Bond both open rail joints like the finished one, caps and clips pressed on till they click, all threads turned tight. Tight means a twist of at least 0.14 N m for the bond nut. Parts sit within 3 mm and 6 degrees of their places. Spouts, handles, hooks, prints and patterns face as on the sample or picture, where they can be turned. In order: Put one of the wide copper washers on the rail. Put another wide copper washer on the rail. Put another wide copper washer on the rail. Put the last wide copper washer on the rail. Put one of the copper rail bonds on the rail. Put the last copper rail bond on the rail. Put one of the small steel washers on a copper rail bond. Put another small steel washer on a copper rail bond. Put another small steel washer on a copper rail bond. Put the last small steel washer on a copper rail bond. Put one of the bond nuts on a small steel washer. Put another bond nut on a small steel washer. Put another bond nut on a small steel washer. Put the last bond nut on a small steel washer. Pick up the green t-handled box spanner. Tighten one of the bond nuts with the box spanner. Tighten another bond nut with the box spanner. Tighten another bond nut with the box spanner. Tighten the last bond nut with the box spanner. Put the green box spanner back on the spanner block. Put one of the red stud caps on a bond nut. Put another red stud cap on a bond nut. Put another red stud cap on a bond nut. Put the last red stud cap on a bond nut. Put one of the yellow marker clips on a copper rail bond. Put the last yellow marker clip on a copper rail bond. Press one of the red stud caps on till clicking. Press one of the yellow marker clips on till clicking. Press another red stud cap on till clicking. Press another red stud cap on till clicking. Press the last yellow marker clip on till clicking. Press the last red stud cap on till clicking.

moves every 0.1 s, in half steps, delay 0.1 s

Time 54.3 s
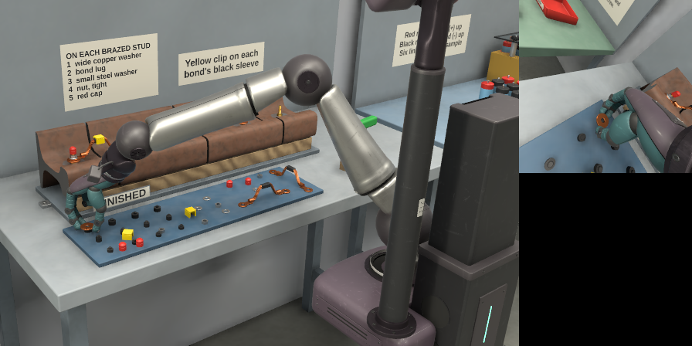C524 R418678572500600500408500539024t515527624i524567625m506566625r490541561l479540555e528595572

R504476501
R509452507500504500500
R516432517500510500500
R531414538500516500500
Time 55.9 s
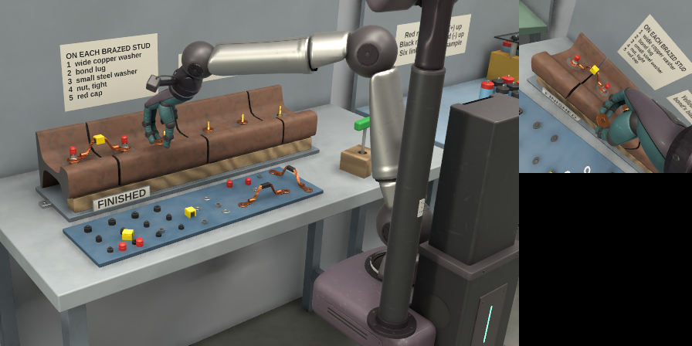C524 R454645618500600500429500571024t515528624i524567625m506566625r490541561l479540555e558580574

R588478610500522500500
R588480610500522500500
R588484610502524501500
R588484610502524501500
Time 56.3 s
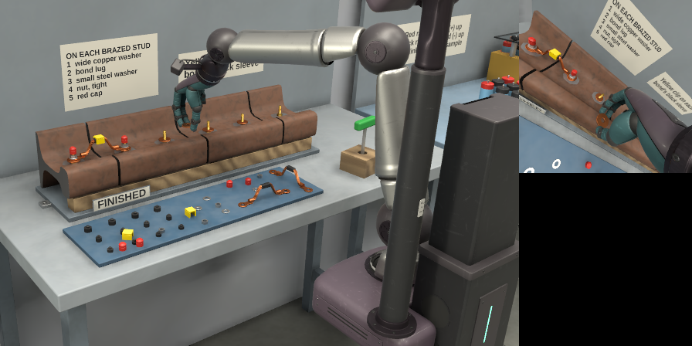C524 R468642636500600500439500579024t515528624i524567625m506566625r490541561l479540555e564579574

R588486610502524501500
R588488610500522500500
R589492612500522500500
R587492612500522500500
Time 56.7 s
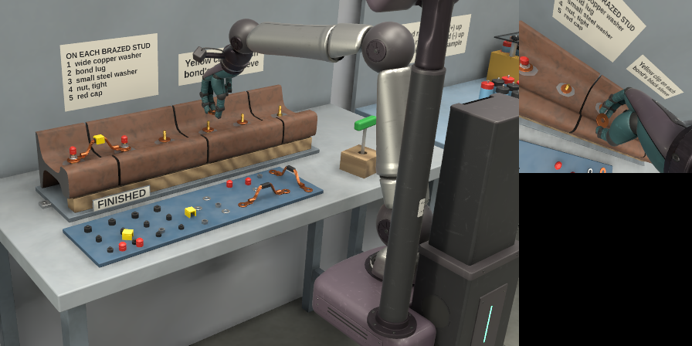C524 R482640655500600500450500587024t515528624i524567625m506566625r490541561l479540555e566579575

R589494612500522500500
R588496610500522500500
R590498610501524498500e504512547
R588502610502524501500e502516551
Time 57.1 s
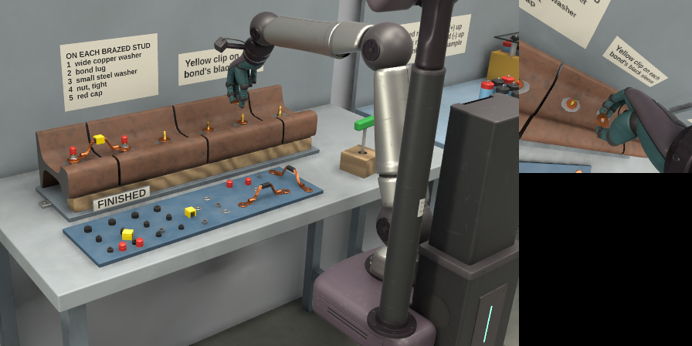C524 R496639674500600500462500592024t515528624i524567625m506566625r490541561l479540555e567580581

R588504610502524501500
R588510610502522501500
R586514607500522500500
R583522604500522500500
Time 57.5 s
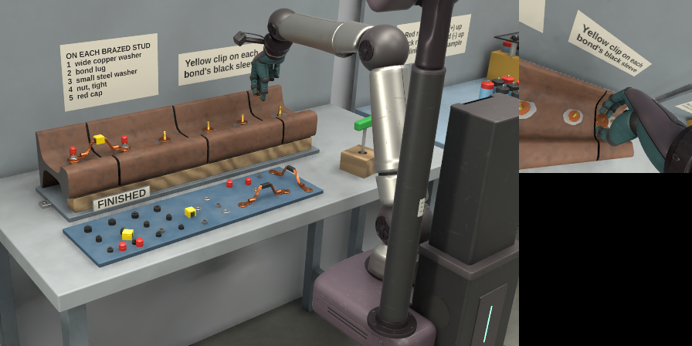C524 R511640692500600500474500597024t515528624i524567625m506566625r490541561l479540555e567583589

R575530596500520500500
R555538570502516501500
R534542541502510501500
R516530517
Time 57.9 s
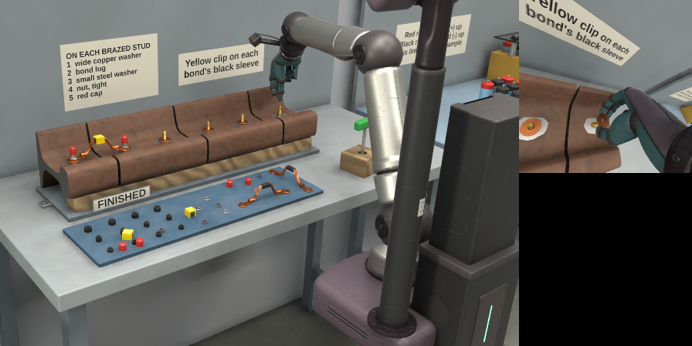C524 R522646707500600500485500599024t515528624i524566625m506567626r490541561l479540555e566588599

hold
hold
hold
hold
hold
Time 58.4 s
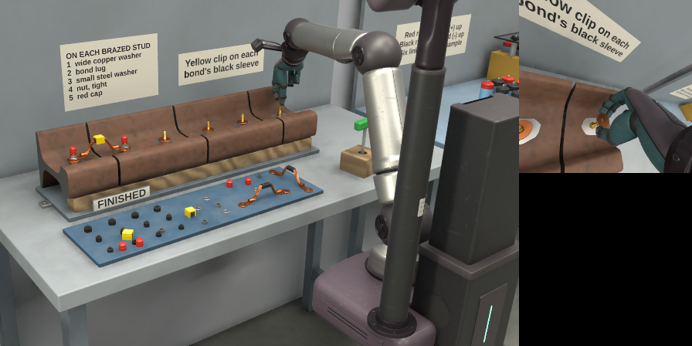C524 R523649709500600500486499599024t515528624i524566625m506567626r490541561l479540555e566589601

hold
R501500496
hold
hold
R501498498
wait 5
R501508496498502499500
R502516492
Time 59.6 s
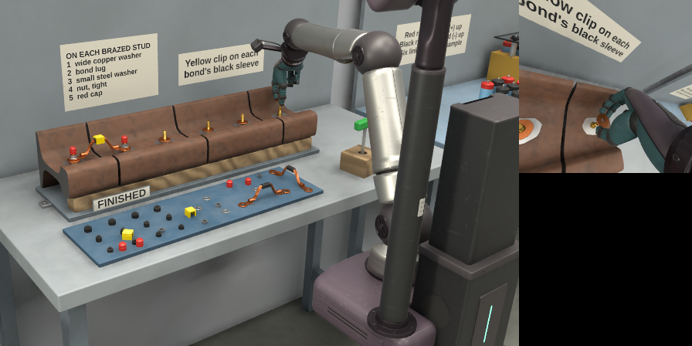C524 R523649708500600501486499599024t515528624i524566625m506567626r490541561l479540555e566589600

R500526492
R502526494
R501528496
R502528499
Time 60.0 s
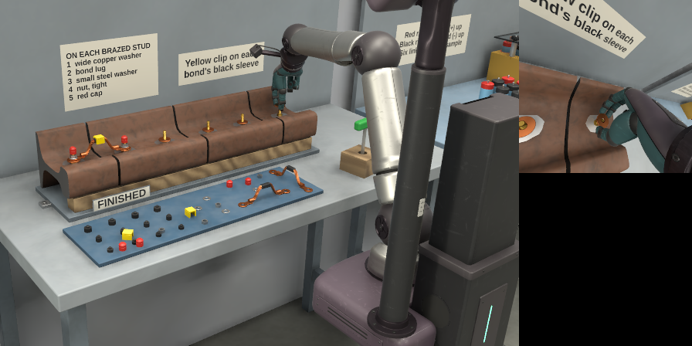C524 R523653707500600500487500599024t515528624i524566625m506567626r490541561l479540555e566589600

R501526498
R501520498
R501512498
hold
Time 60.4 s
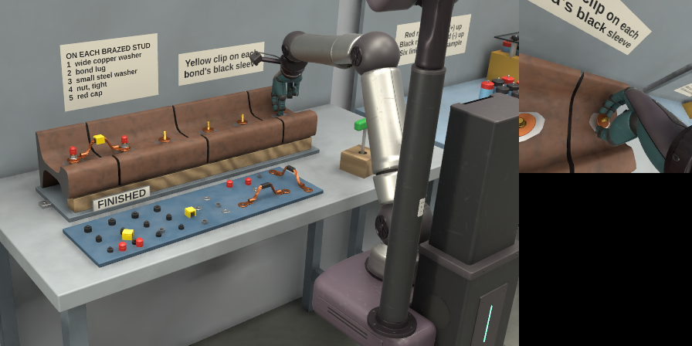C524 R523658707500600500487500599024t515528624i524566625m506567626r490541561l479540555e565589601

hold
hold
Rt499502500i500499500m500498499
Rt500501500m500499500
Rt500499500i500501500m500501500
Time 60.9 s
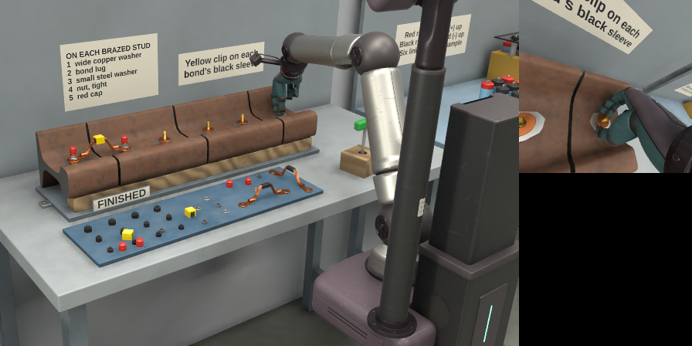C524 R523658707500600500487500599024t515528625i524567625m506567625r490541561l479540555e565589601

Rt500497500i500503500m500503500
Rt500495500i500506500m500505500
Rt500493500i500506500m500507500r500500502l500500502
Rm500504500l500499502
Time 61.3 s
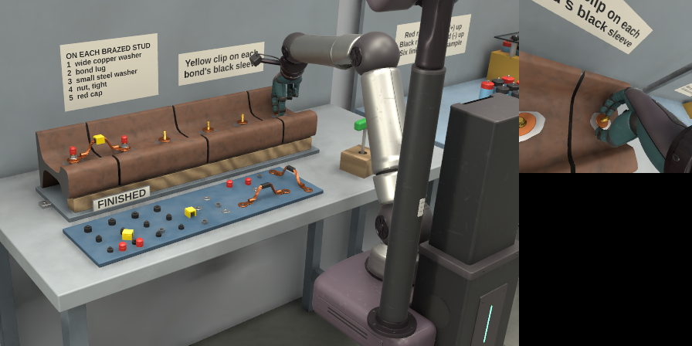C524 R523658707500600500487500599032t515524625i524571625m506571626r490541561l479540555e565589601

Rl500499503
Rr500500502
Rl500500502
Rr500500502
Rl500500501
Rr500499501
hold
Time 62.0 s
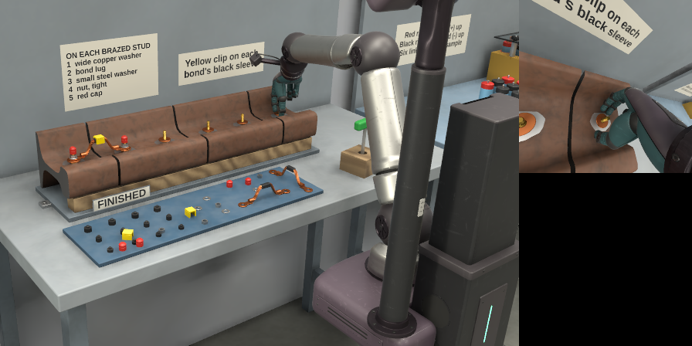C524 R523658707500600500487500599039t515520625i524574625m506574626r490540566l479539559e565589601

hold
R502482499
R502462499
R501436498
R500420500
R500424500
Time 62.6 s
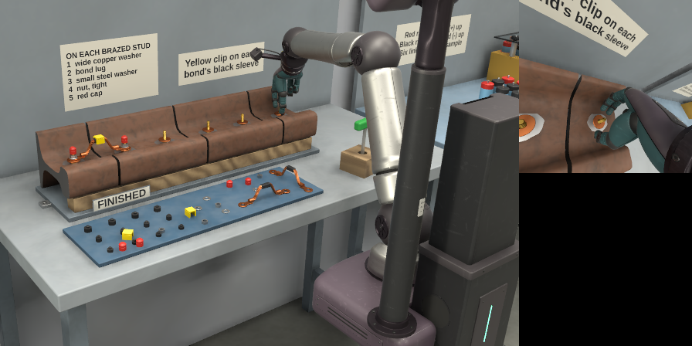C524 R523653707500600500487500599039t515520625i524574625m506574626r490540566l479539559e566589600

R502438499
R502462499
hold
hold
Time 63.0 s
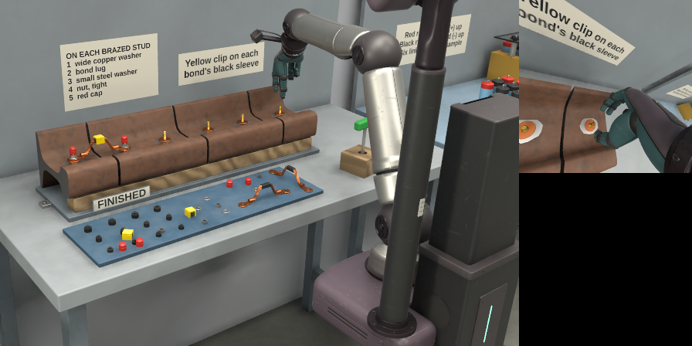C524 R523642707500600500487500599039t515520625i524574625m506574626r490540566l479539559e566588599

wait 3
Ri500502500m500499499
Rt500493501i498510502m499491495
Rt500481501i495521501m499475477
Rt500473499i493526499m500474462
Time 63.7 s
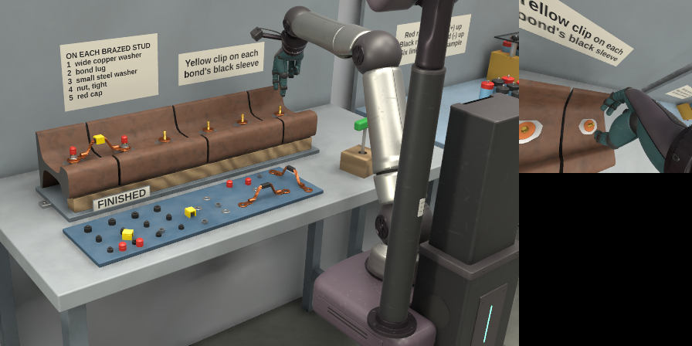C524 R523642707500600500487500599041t514518625i524577626m506571624r490540566l479539559e566588600

Rt501476497i494521496m501482459
Ri496511497m501494476
Rm501499489
Rm500500495
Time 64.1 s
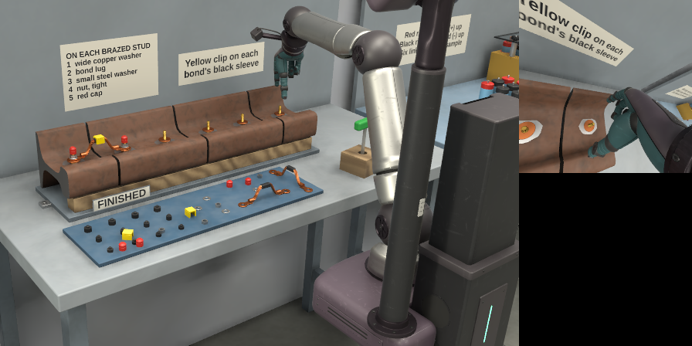C524 R523642707500600500487500599069t515490623i516604624m506544579r490540566l479539559e566588600

Rt500499500
hold
hold
R502492484500508500500t500514502i500486502
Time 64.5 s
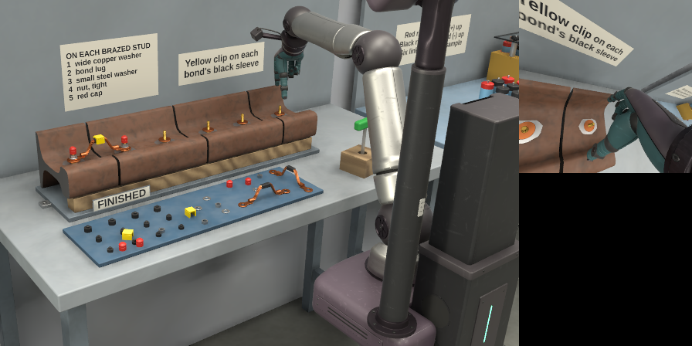C524 R523642707500600500487500599072t515488623i515605624m506544575r490540566l479539559e566588600

R503488466500516500500t500516502i500483502
R505490437500528500500t500514501i500485501
R507498415501536498500t500509500i500489500
R509508401501542498500t500509500i500489500
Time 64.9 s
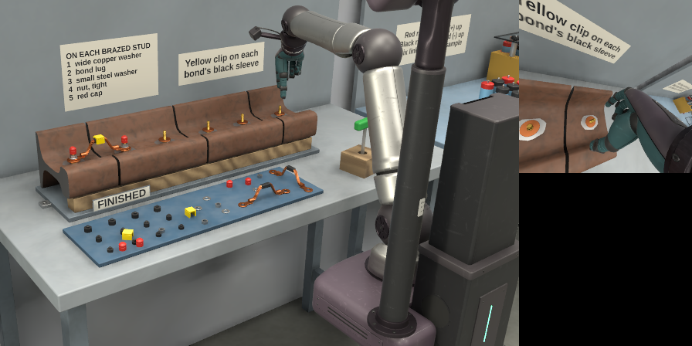C524 R523641703500600499495501600049t515503625i515589626m506544575r490540566l479539559e565586595

R511514395501544498500t500510500i500489500
R511520395500544500500t500509500i500489500
R513524396500544500500t500508500i500488500
R512526397500544500500t500508500i500494500
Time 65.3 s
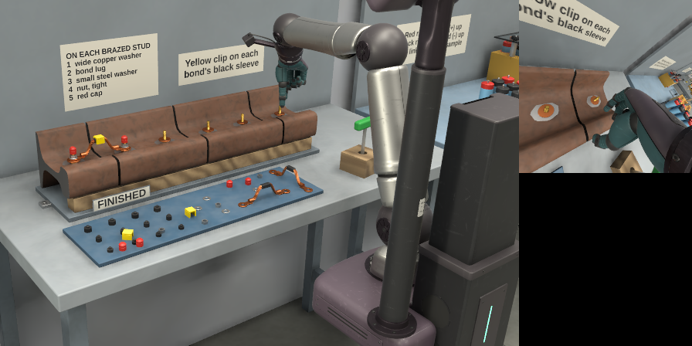C524 R525643686500600500519500598031t515514625i515576626m506544575r490540566l479539559e565581581

R510528397500544500500t500510499i500494499
R510528399498546499500t500501499i500496499
R510530399498546499500t500503499i500492499m500500497r500500498l500500498
R510532399498546499500t499500500i499500500m500499500r499500500l501500500
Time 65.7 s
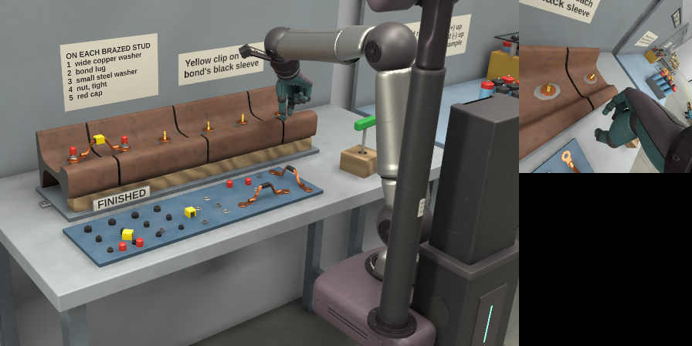C524 R526648669500600500543500590018t515523624i516567625m506544574r490540566l479539559e567578572

R510534399500544500500t500506499i500498499m500500499r500500499l500500499
R511536401500544500500t500503500i500503500m500500502r500500502l500500501
R509538407499542498500i500498500m500500501r500500501
R507540429498532499500t500502500i500496500m500500498r500501498l500501499
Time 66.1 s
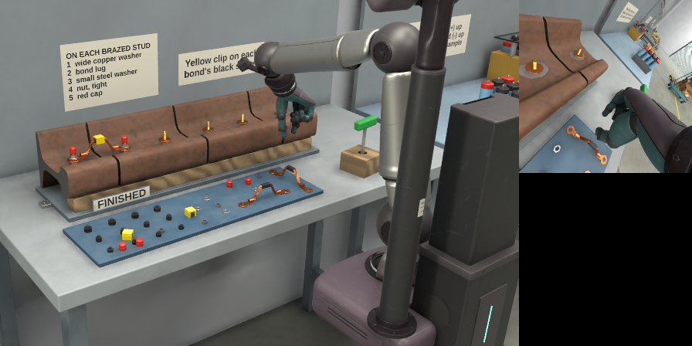C524 R527653652500600500565500576013t515526624i516564624m506544573r490540565l479539559e569577567

R505538454498522499500r500500497l501500497
R504528478t500501501i500503501m500500501r500500501l501500501
Ri499505501m500500502r500500502l500500502
Rr500500502l500500502
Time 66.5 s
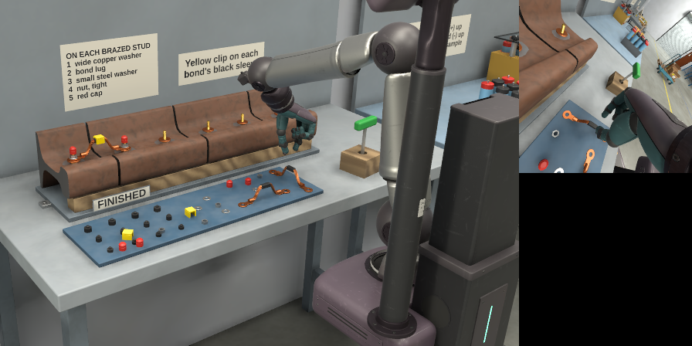C524 R528660643500600500576500565011t515527624i516562625m506543572r490540564l479539557e569577566

R502500499
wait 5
R504500501
hold
hold
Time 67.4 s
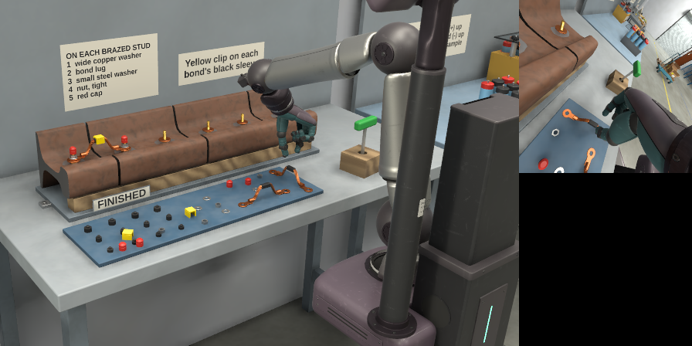C524 R528660643500600499576500565013t515527625i515566626m506544574r490540566l479539559e569577566

hold
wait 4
R502514499500502500500
R502532499
R502548499502502501500
